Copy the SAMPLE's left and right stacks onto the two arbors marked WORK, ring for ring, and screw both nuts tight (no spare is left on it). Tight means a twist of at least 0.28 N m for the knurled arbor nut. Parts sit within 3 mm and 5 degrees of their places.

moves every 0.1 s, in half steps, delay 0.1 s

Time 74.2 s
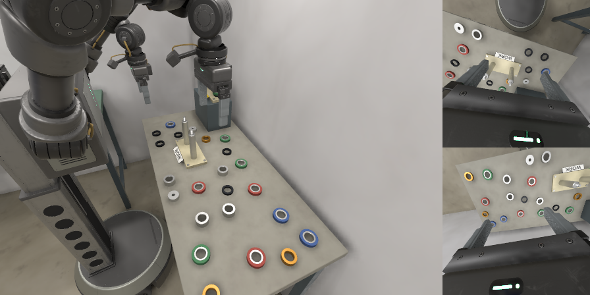C539 R496570369500600500454500589110e451503323 L424593442500600500454500589110e403514501

hold
B498500494
B494500480
B489500462
R496498491 L497498493 B485501448
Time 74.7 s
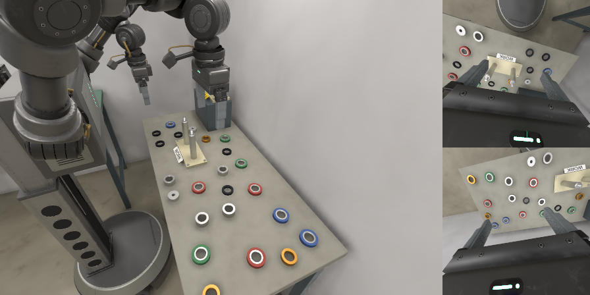C539 R492570361500600500459500591110e444503317 L425593438500600500459500591110e406514497

B483501442
B484501444
B487501456
B491500471
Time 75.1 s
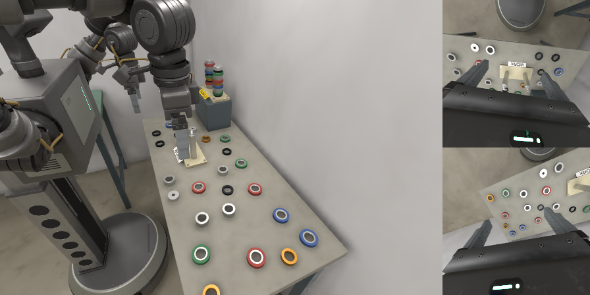C539 R476570334500600500475500597110e423503300 L423593422500600500475500597110e415514485

R504500509
L503502507
R505502505
hold
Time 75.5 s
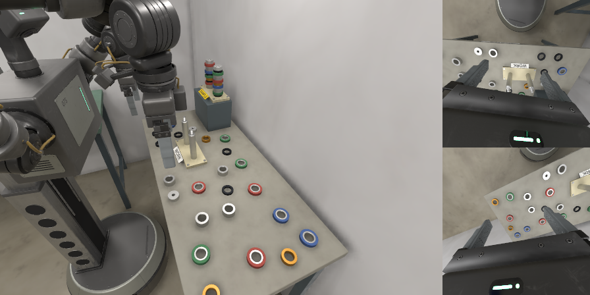C539 R475570333500600500476500597110e420503299 L423593422500600500476500597110e416514484

hold
hold
hold
hold
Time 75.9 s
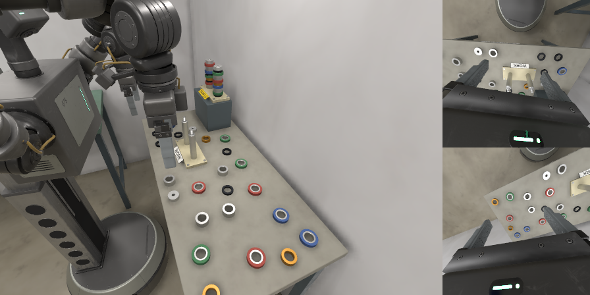C539 R474570333500600500476500597110e420503299 L423593421500600500476500597110e416514484

hold
hold
R499498494500498498500
R499496484503494496500
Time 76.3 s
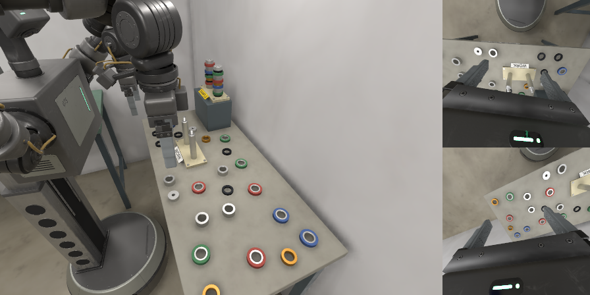C539 R475570333500600500476500597110e420503299 L423593422500600500476500597110e416514484

R498492475503490496500
R498490467503488494500
R497490459505484493500e467502468
R497492449506480491500e458504462
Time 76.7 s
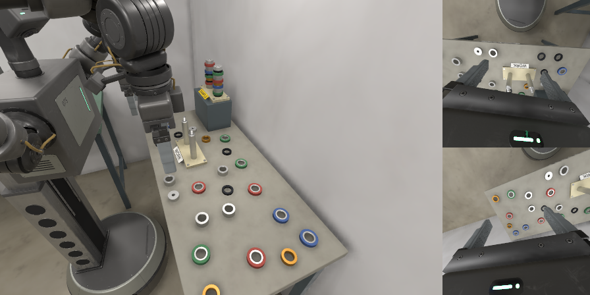C539 R474568326504600503467498594110e415504293 L423593422500600500476500597110e416514484

R494492442506476489500e455510455
R493494438507472485500e450516448
R492498433507468485500e447522444
R488502431507464483500e446528439
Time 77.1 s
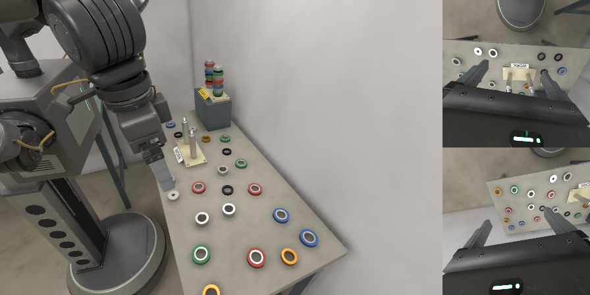C539 R473567314512599510451497587110e408506285 L423593422500600500476500597110e416514484

R488508431508462481500e444536437
R486518432508458479500e443546435
R487526439506452477500e447556435
R488532445507448475500e450562438
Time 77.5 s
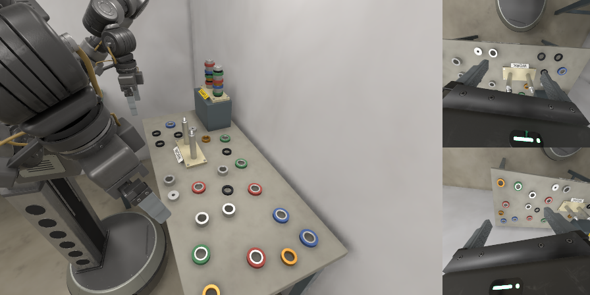C539 R470570300522595521427502568110e396514272 L423593421500600500476500597110e416514484

R492540454505446470500e456572439
R496548465504442468500e464580441
R500554480504438464500e474586444
R507556493503436462500e483590450
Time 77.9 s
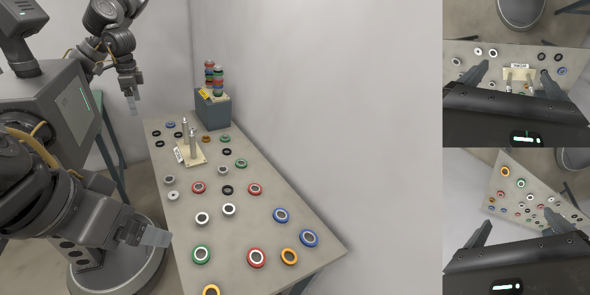C539 R469579291530588536407519533110e386529258 L423593421500600500476500597110e416515484

R512558510500434457500e495592459
R520556526498432453500e504594464
R525550543497430451500e519592471
R528546558496430446500e530588479
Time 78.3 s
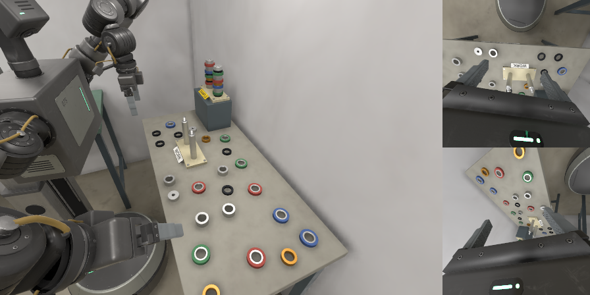C539 R473593295535575556417553481110e386554248 L423593421500600500476500597110e416514484

R530540569494430444500e539578487
R530532579493430440500e548572494
R529522589493432440500e557566500
R528512594491434437500e562552507
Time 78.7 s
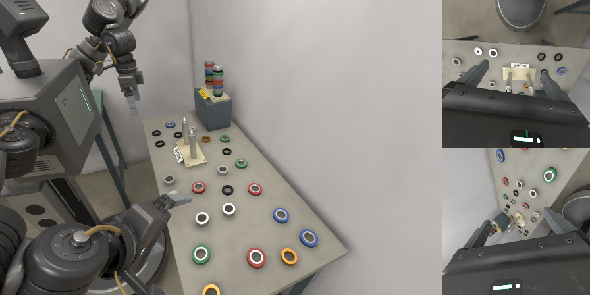C539 R480600312532563570467577446110e396570246 L423593421500600500476500597110e416514484

R525504598489436435500e565538512
R521496595489440437500
R515492594489442437500
R510490591489444439500e559512521
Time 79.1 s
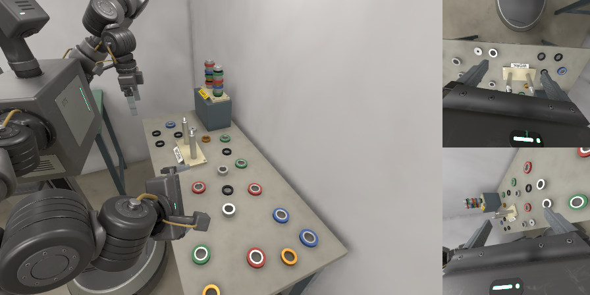C539 R484600330527556578524575438110e407576248 L423593421500600500476500597110e416514484

R507486587490448441500e555498522
R504480580490452443500e553490524
R499484571489456447500e547486523
R496484564491460450500e541486522
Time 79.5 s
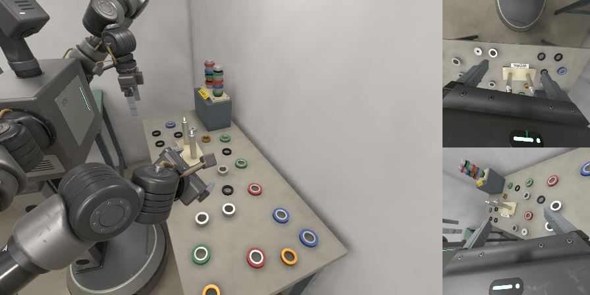C539 R485597350518553583577544454110e423575255 L423593421500600500476500597110e416514484

R496484556492466456500e535484521
R495488548491470462500e533480522
R496488542492472466500e527476517
R496490536493476470500
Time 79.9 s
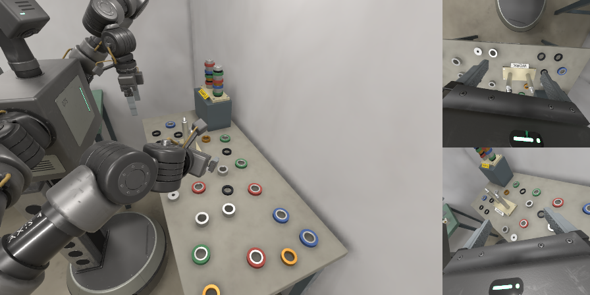C539 R485594360515554583594518471110e429572258 L423593421500600500476500597110e416515484

R495492526494482477500
R495494517497488483500
R496496511498492489500
R499498508499496494500e502490502
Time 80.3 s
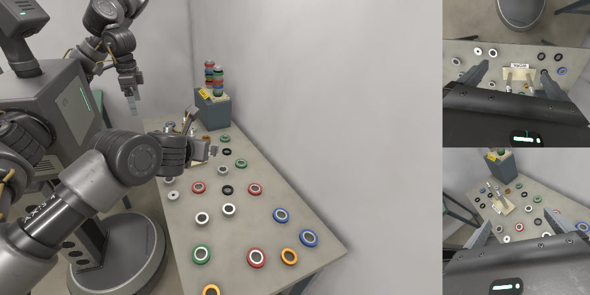C539 R484592365513554583599501484110e433569261 L423593421500600500476500597110e416514484

hold
R500498500
hold
hold
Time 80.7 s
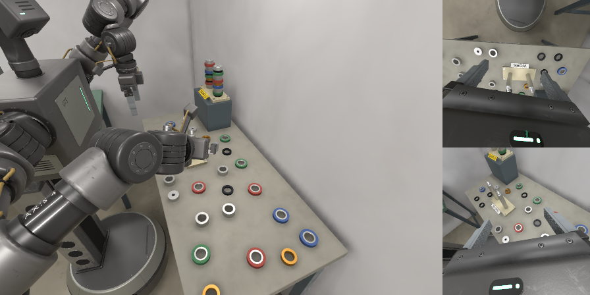C539 R484592366513554583599500484110e433568261 L423593422500600500476500597110e416514484

R509510504498504500500 L503510496500490502462e501498496
R521522510498510502472 L508524491499480506500e505502493
R534540516496516501500 L517540487496468511500e521522494
R547554521496522501500 L522552480493456515500
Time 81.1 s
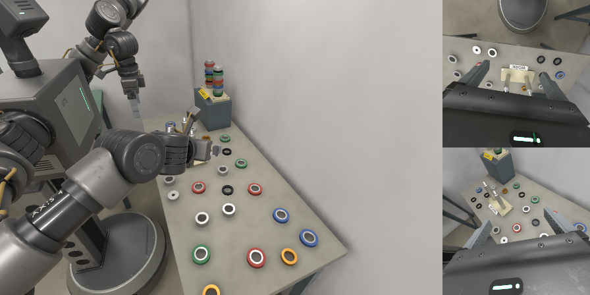C539 R487595367517555582598500479108e434568262 L424597420497600499467500594099e416515483

R558562527494526501500 L527562476489448518500
R562568528493530503500 L527568474487444518500
R562570528493532503500 L527568474485442518500
R560570527494532501500 L525568472481440517500
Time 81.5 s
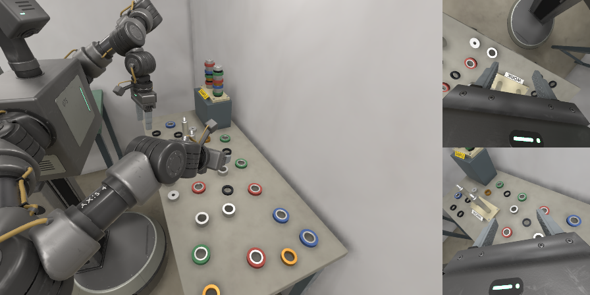C539 R499609372531559574592501461082e442571268 L429610415486598488433500575072e426528484

R560568527494530501500 L528568470479442514500
R560570527493530503500 L529568473477442512500
R562570528495532503500 L529568473476442510500
R562570528495532503500e548522560 L530568471474442508500
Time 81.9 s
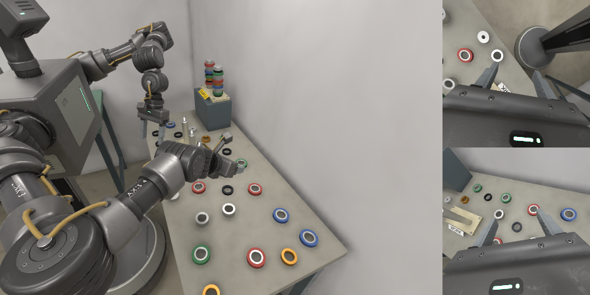C539 R514626379547564561579500439082e454577280 L436627408486592464406499534072e435553494

R560570525495532505500e547518563 L530566471473442503500
R559568525495530505500 L529566473471442501500
R560568525495530503500 L529568473472442499500
R560568527495530503500 L531564473472444495500e492600521
